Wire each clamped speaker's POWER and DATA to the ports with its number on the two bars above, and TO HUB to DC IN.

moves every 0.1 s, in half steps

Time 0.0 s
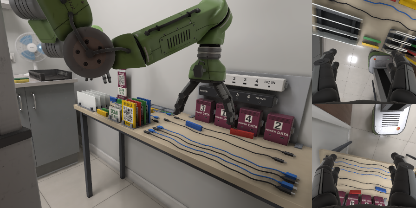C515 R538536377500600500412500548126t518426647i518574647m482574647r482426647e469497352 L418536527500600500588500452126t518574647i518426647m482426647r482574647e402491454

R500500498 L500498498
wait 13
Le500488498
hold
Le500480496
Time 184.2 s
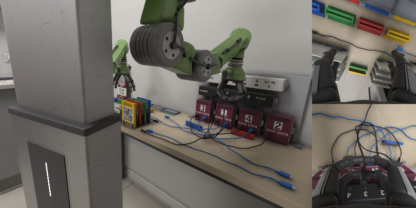C515 R587545455497600505427494568000t519495628i518504628m482510629r482490629e533504400 L451552550500600502589501454126t518574647i518426647m482426647r482574647e437519479

R538524543511496509500
R528520526
R515510511
hold
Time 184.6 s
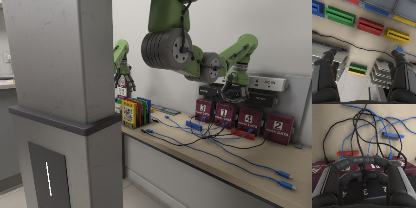C515 R592549461493599508427490567000t519495628i518504628m482510629r482490629e540506405 L451552550500600502589501454126t518574647i518426647m482426647r482574647e437519479

hold
hold
hold
R504498504
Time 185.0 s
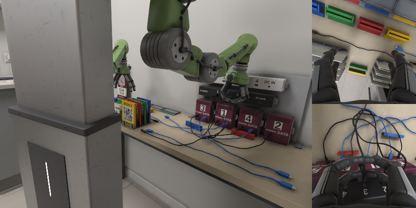C515 R592549461494599508427490568000t519495628i518504628m482510629r482490629e540506405 L451552550500600502589501454126t518574647i518426647m482426647r482574647e437519479

R509494507
R509496507
R504502504
R504504504
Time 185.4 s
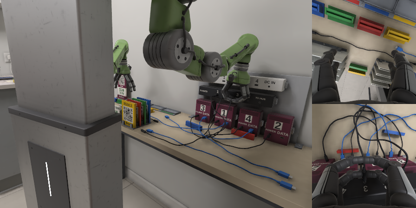C515 R593549462494599508427490568000t519495628i518504628m482510629r482490629e542505406 L451552550500600502589501454126t518574647i518426647m482426647r482574647e437519479

R504502504
R504500504502500500500
R505496506
R507494507502500498500
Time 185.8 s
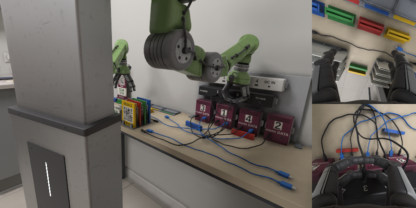C515 R594549463494599509427489568000t519495628i518504628m482510629r482490629e543506407 L451552550500600502589501454126t518574647i518426647m482426647r482574647e437519479

R511496509
R511496511502500498500
R513494513
R515494515
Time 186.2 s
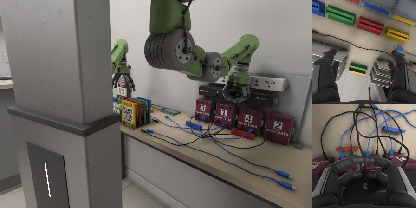C515 R595549465495599510427489568000t519495628i518504628m482510629r482490629e543506408 L451551550500600503589501454126t518574647i518426647m482426647r482574647e437519479

R517494515
hold
hold
hold
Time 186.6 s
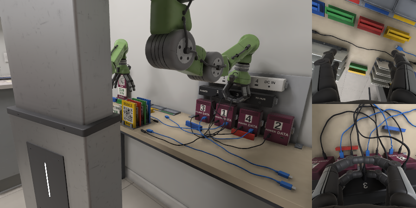C515 R595549465494599510427489568000t519495628i518504628m482510629r482489629e544506409 L451551550500600503589501454126t518574647i518426647m482426647r482574647e437519479

R508494505r500528478
R504494500t499512491i500481485m500479485r500522485e496492496
R502494498t499500498i500498497m500493496r500507496e496492496
R500494498t499490502i500511502m500505501r500495501e498496500
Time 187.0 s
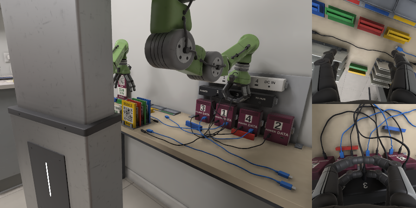C515 R595548465495599510427489568000t519493628i518504628m482511629r482488630e543505408 L451552550500600502589501454126t518574647i518426647m482426647r482574647e437518479

Rt500489502i500514502m500506501r500494501e500498502
R500490496t500489503i500514503m500507502r500494501
R489474485496500498500t500496501i500507501m500504501
R472458474492498495500i500501500m500501500r500499500
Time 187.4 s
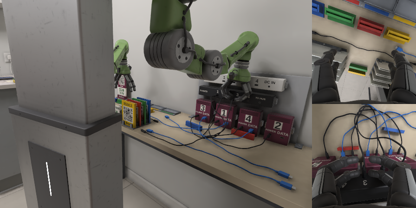C515 R594545463496600508427491568020t518482631i518518631m482517631r482482631e542504407 L451552551500600502589501454126t518574647i518426647m482426647r482574647e437519479

R441460469489486491500t500501500
R411474470487474491500t500501500m500499500r500501500
R394492485492462495500
R390508504496454498500
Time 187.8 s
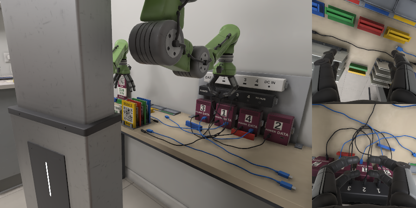C515 R575541459501600502414500551018t518483631i518517630m482517630r482483630e530502401 L451552550500600502589501454126t518574647i518426647m482426647r482574647e437519479

R393520513498452500500
R393526519498454502500
R393530517500454502500
R395534513500452502500
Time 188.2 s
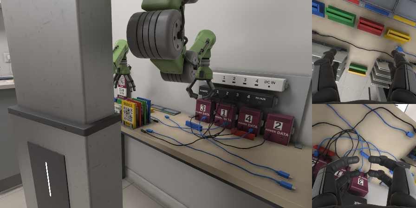C515 R552546463501600502402501518018t518483631i518517630m482516630r482483630e521505395 L451552550500600502589501454126t518574647i518426647m482426647r482574647e437519479

R398540503500452502500
R399546491500452502500
R404550478500454502500
R409552468500454502500
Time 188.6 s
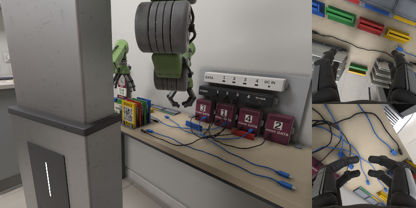C515 R531557460500600501401501483018t518483631i518517630m482516630r482483630e516510387 L451552550500600502589501454126t518574647i518426647m482426647r482574647e437519479

R412552459500454502500
R414554455500454502500
R416556457500454502500
R418560459500454502500
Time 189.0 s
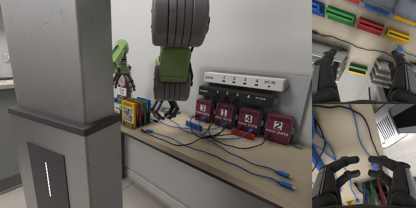C515 R515567452500600501411500454018t518483631i518517630m482516630r482483630e514515375 L451552550500600502589501454126t518574647i518426647m482426647r482574647e437519479

R431560466500460502500
R445560473500468502500
R467550485502480502500
R483538491502490502500
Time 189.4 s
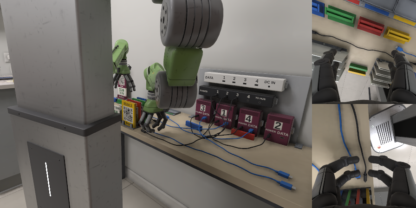C515 R502581447499600501426500433018t518483631i518517630m482516630r482483630e516518370 L451552550500600502589501454126t518574647i518426647m482426647r482574647e437519479

R494522497
R500508498
hold
hold
hold
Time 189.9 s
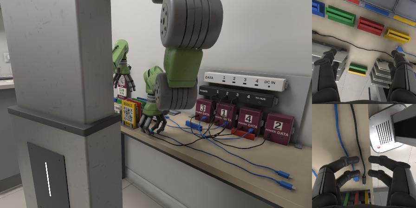C515 R502583447499600501426500433018t518483631i518517630m482516630r482483630e516519370 L451552550500600502589501454126t518574647i518426647m482426647r482574647e437519479

hold
R500508500t500498500i500502500m500503500r500498500
R498518502
R498520502500502500500t500498500r500498500
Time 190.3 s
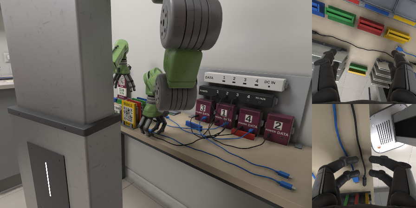C515 R502585447499600501426500433021t518481631i518519631m482519631r482482631e516520370 L451552550500600502589501454126t518574647i518426647m482426647r482574647e437519479

R500516498
R500512498
R500508498
R494504505
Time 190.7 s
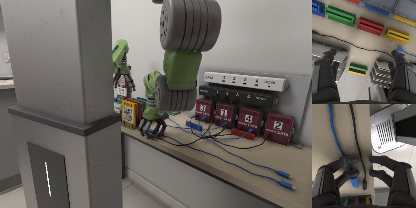C515 R502588447499600501425500434022t518481631i518519631m482519631r482481631e516521371 L451552550500600502589501454126t518574647i518426647m482426647r482574647e437519479

R487502513
R483500518
R483500518
R485498515
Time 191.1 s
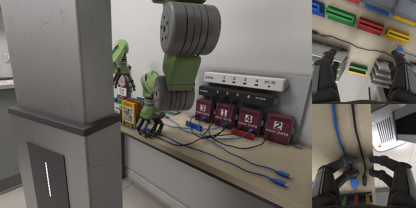C515 R498588451499600501425500434022t518481631i518519631m482519631r482481630e516522375 L451552550500600502589501454126t518574647i518426647m482426647r482574647e437519479

R485498515r500499500
R483500516
R485500513
R491500507
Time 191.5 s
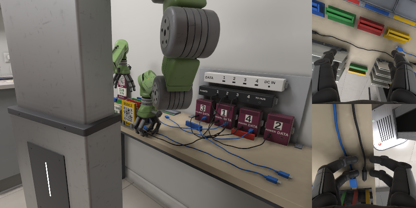C515 R495588455499600501425500434023t518481631i518519631m482519631r482480630e515522379 L451552550500600502589501454126t518574647i518426647m482426647r482574647e437519479

R496502502
hold
hold
Rt500503500i500497500m500497500r500502500
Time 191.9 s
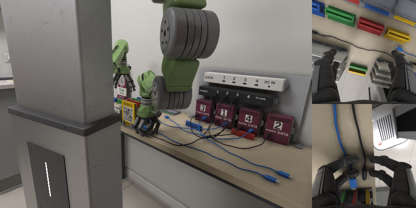C515 R495588455499600501425500434022t518481631i518519630m482519631r482480630e515522379 L451552550500600502589501454126t518574647i518426647m482426647r482574647e437519479

Rt500505500i500495500m500495500r500505500
hold
Rt500503500i500495500m500495500r500505500
Rt500503500i500495500m500495500r500505500
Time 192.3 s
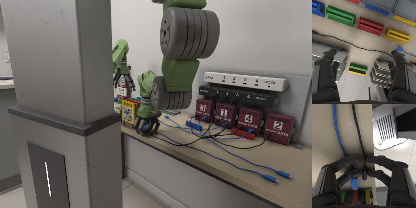C515 R495588455499600501425500434012t518486630i518513630m482514631r482485630e515522379 L451552550500600502589501454126t518574647i518426647m482426647r482574647e437519479

Ri500495500m500495500r500505500
Rt500503500i500495500m500498500r500505500
Rt500503500i500495500m500501500r500499500
Rt500504500i500495500r500499500
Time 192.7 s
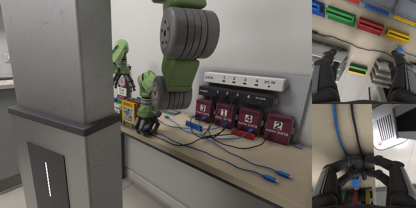C515 R495588455499600501425500434003t518490631i518508631m482513631r482487631e515522379 L451552550500600502589501454126t518574647i518426647m482426647r482574647e437519479

Rt500504500i500495500m500500499
Rt500504500i500495500
R502502498t500505500i500494500
Rt500503497i500493496m500494497r500506497
